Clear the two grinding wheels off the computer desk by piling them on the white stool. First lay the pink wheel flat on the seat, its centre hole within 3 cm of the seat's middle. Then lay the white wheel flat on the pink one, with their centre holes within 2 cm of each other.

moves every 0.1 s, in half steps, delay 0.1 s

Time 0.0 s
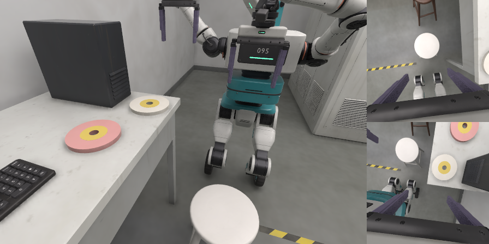C531 R491525470500600500404500528128e488481541 L554549404500600500404500528128e627494418

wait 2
R495504497498504499500
R487508490497510498500e481514496
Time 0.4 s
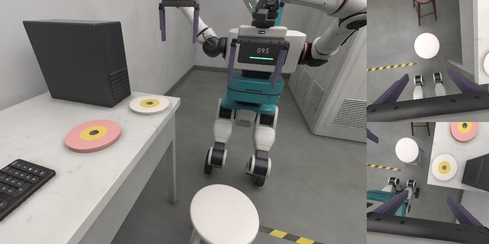C531 R491525470500600500404500528128e488481541 L554549404500600500404500528128e627494418

R481514485496514500500e468524491
R473520478494520499500e462532490
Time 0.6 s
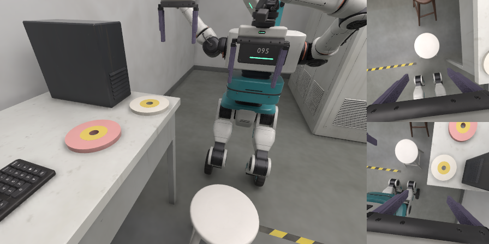C531 R489527468501600498405501533128e484484540 L554549405500600500404500528128e627494418

R467526472490526497500e455542491
R461532467490532494500e447552488
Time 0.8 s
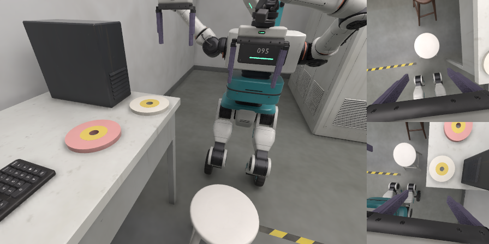C531 R486528466501600496408502538128e482486539 L554549404500600500404500528128e627494418

R459538463488536493500e444562485
R458542456484540491500e444574485
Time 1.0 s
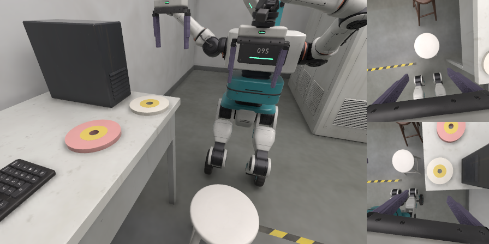C531 R482532463502600492413506549128e476492538 L554549405500600500404500528128e627494418

R459546454484546488500e446582481
R458550451486550485500e450588479
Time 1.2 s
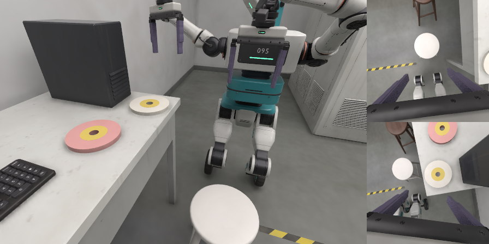C531 R477537458504599486422512561128e469500536 L554549404500600500404500528128e627494417

R459554450485552482500e457594478
R463556452486554480500e465598480
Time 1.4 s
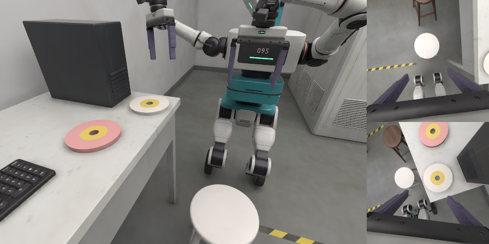C531 R472544451507597478441522577128e462515533 L554549405500600500404500528128e627494417

R466556454487554479500e473600483
R470556456488552477500
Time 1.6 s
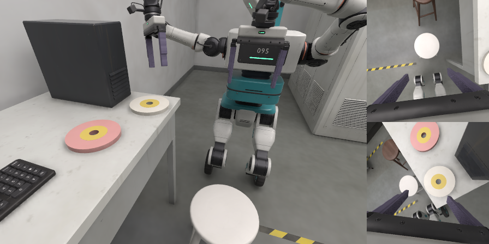C531 R467550446510595470460531586128e458526531 L554549405500600500404500528128e627494417

R472554459490550476500
R477550464492546477500e496584486
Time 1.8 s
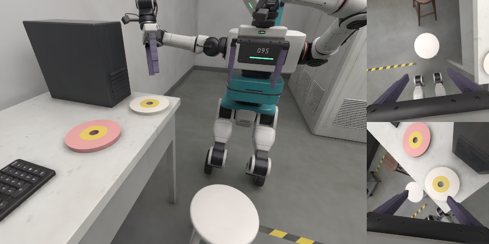C531 R465555442512593466476536590128e458531530 L554549405500600500404500528128e627494417

R480546470493542480500e501574487
R483542477494536483500
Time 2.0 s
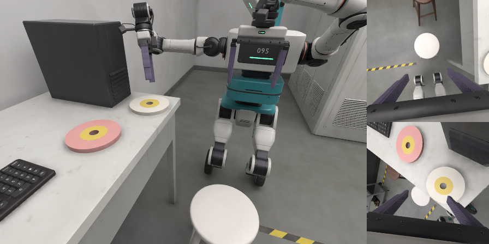C531 R462562437514590459501541591128e457545527 L554549404500600500404500528128e627494418

R489532482497528485500
R492524489500520488500
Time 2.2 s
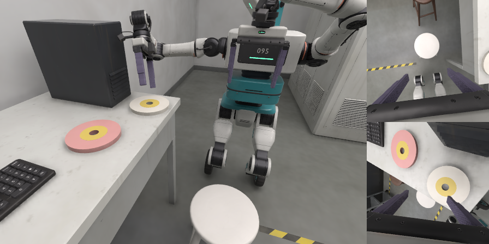C531 R460567435514588455516542589128e458550526 L554549405500600500404500528128e627494418

R495514493498514495500
R497506496
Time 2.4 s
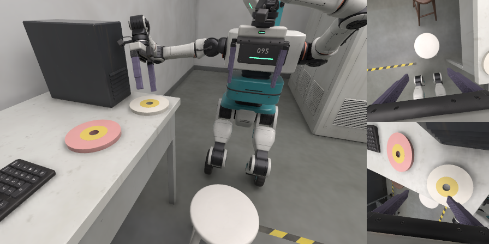C531 R459569434514588454524542588128e458553526 L554549404500600500404500528128e627494418

hold
hold
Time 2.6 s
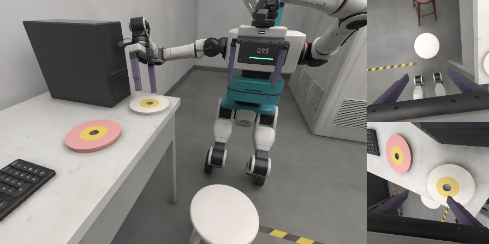C531 R459569434514587454525542587128e458553526 L554549405500600500404500528128e627494418

R508504482493500501462
R513508457486500504500
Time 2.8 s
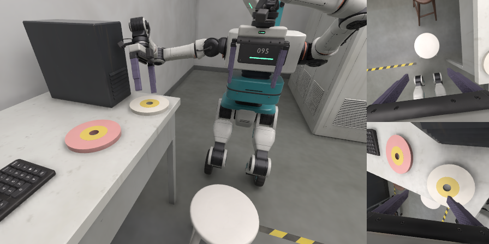C531 R459569433514587453525543587128e458554526 L554549405500600500404500528128e627494418

R503512437481500505500
R491512426478500506500e501512487
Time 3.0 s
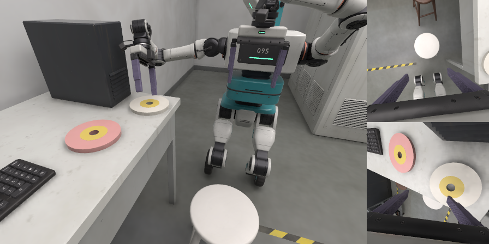C531 R460570429513585449525547585120e458554526 L554549405500600500404500528128e627494418

R487510442491498508500e495492476
R481508469508500511500e491476467
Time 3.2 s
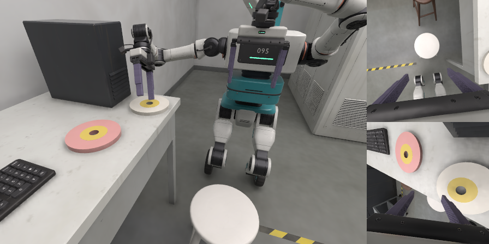C531 R459572419511581442523554581090e458553523 L554549405500600500404500528128e627494418

R476504482515502513500e492486452
R466506479520500514500e499510417
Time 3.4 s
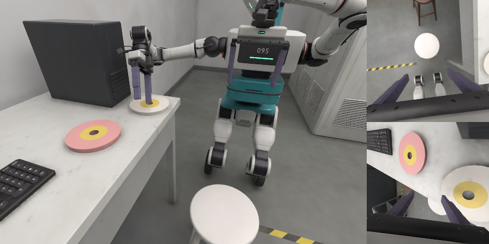C531 R457573417506584447520551583090e457552517 L554549405500600500404500528128e627494417

R456510473527500517500
R446510470530500519500
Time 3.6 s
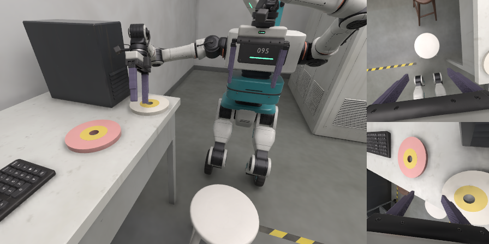C531 R454574415503588452518547586090e457553512 L554549405500600500404500528128e627494418

R438508467532502520500
R434508467532502520500e519466405
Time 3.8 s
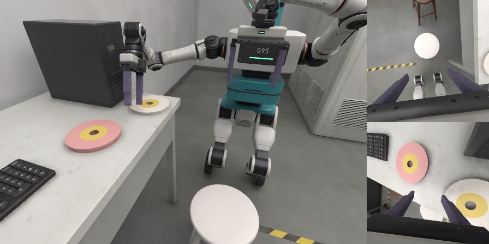C531 R448575412497593463515537592090e458553499 L554549404500600500404500528128e627494418

R431506468532500520500e524456417
R439506475529500521500
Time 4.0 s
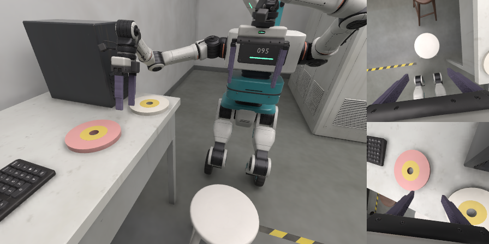C531 R441576408491596475513526596090e460550488 L554549404500600500404500528128e627494418

R452508480528502520500
R456512480521502516500
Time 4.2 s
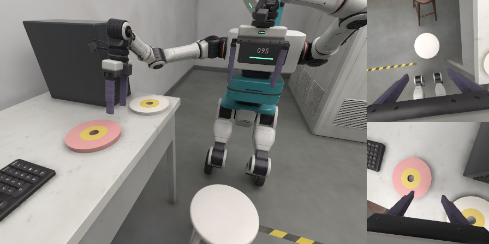C531 R434576405484598487511515598090e463545478 L554549404500600500404500528128e627494418

R458516476513500510500
R462522474506500506500
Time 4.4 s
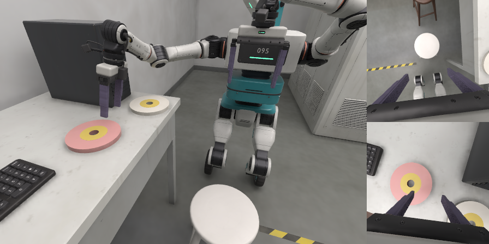C531 R429577403478597496512507599090e467541471 L554549404500600500404500528128e627494418

R467528472
R475528479
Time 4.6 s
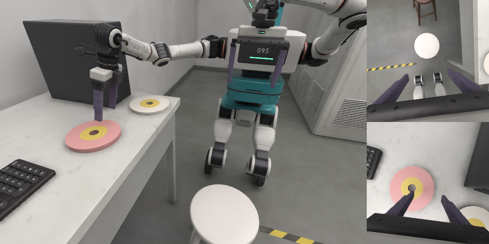C531 R424579399476597499511504599090e472537463 L554549404500600500404500528128e627494418

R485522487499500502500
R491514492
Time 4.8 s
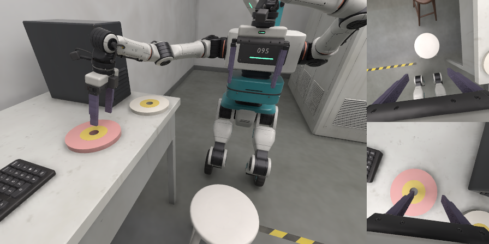C531 R422582398476597499512504599090e474536461 L554549404500600500404500528128e627494417

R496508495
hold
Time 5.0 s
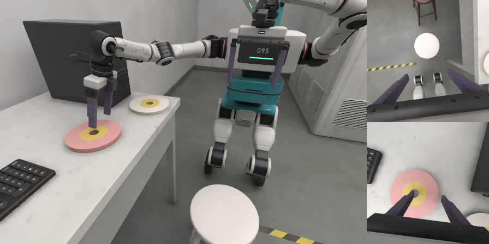C531 R421583397476597499512504599090e474536461 L554549404500600500404500528128e627494417

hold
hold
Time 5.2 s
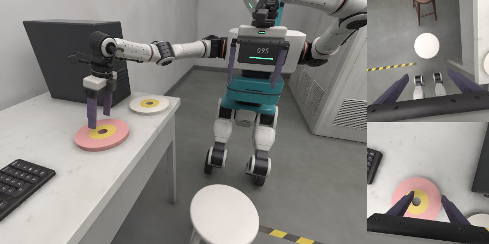C531 R421583397475597499511504599090e474536461 L554549404500600500404500528128e627494417

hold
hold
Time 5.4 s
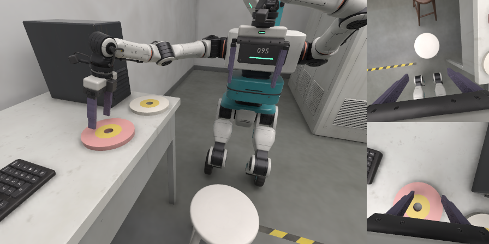C531 R421583397475597499512504599090e474536461 L554549405500600500404500528128e627494417

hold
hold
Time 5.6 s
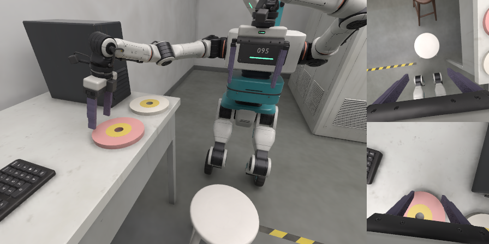C531 R421583397475597499512504599090e474536461 L554549405500600500404500528128e627494417

R510500503500500496500
R521500507501500489500
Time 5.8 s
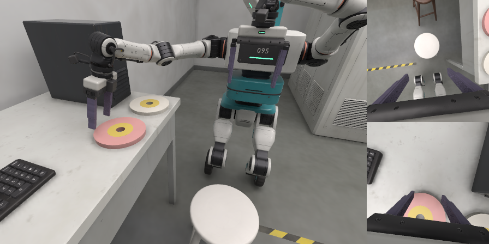C531 R421583397475597499512504599090e474536461 L554549405500600500404500528128e627494417

R529500509502500485500
R533500511501498482500
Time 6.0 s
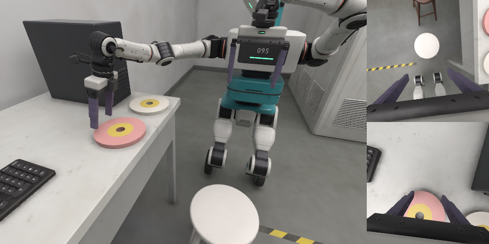C531 R423584397479598499512504599090e474536461 L554549405500600500404500528128e627494417

R533500511501498482500
R531500510501500482500
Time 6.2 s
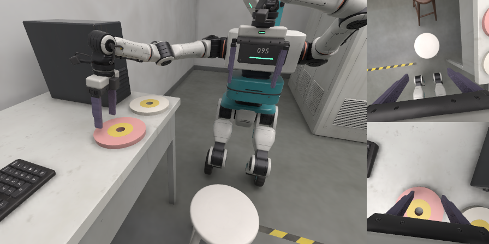C531 R428584399487599499511502599090e473537462 L554549405500600500404500528128e627494417

R526500508502500485500
R519500506502500488500
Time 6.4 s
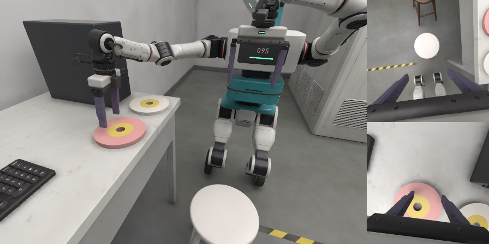C531 R431583400494600499511501599090e473536462 L554549404500600500404500528128e627494417

R516500504500500491500
R511500504501500494500
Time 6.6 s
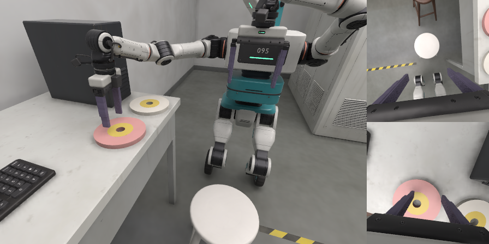C531 R433584400497600500511500599090e473536462 L554549405500600500404500528128e627494417

hold
R503500499
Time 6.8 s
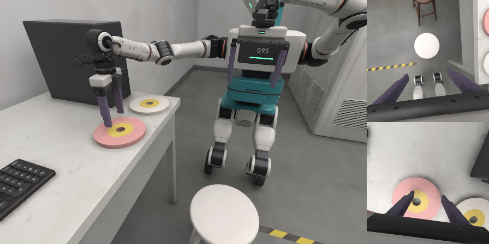C531 R434584401500600500511500599090e473536462 L554549405500600500404500528128e627494417

hold
hold
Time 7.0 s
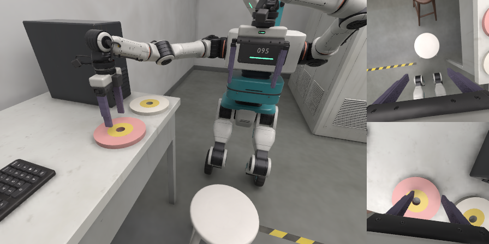C531 R434584401500600501511499599090e474536462 L554549405500600500404500528128e627494417

hold
R514500503
R527500508
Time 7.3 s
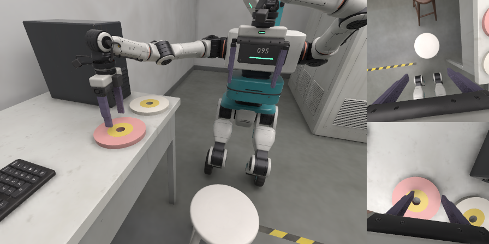C531 R434584401500600501511499599090e474536462 L554549405500600500404500528128e627494417

R529500509
R527500508498500499500
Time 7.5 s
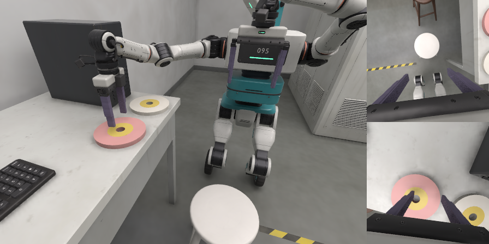C531 R437584402500600501511499599090e471539464 L554549405500600500404500528128e627494417

R522500506
R516500504
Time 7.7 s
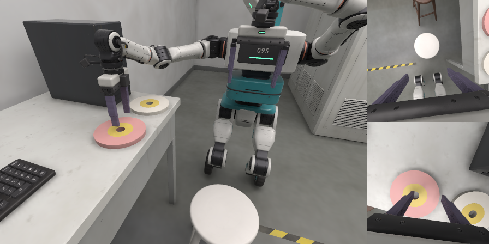C531 R441584403499600500511500599090e469543468 L554549404500600500404500528128e627494417

hold
hold
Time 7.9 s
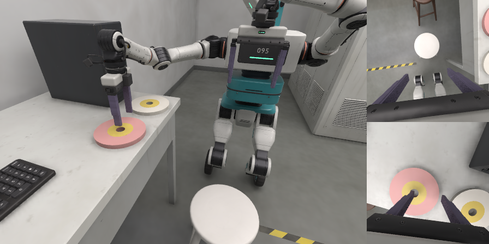C531 R443584403500600500511500599090e469543468 L554549404500600500404500528128e627494417

R502500501
hold
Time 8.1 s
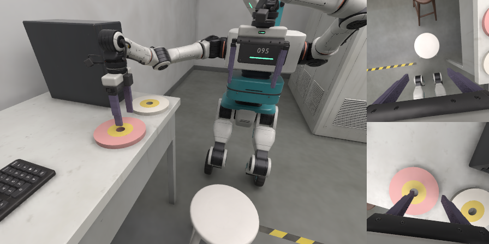C531 R443584403500600500511500599090e469543468 L554549405500600500404500528128e627494417

hold
hold
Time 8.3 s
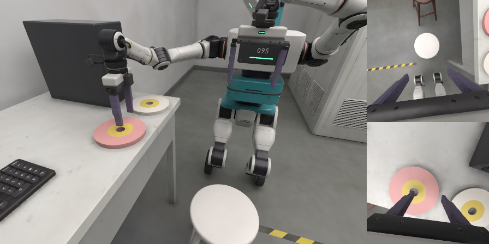C531 R443584403500600500511500599090e469543468 L554549405500600500404500528128e627494417

R500510500
R500522500
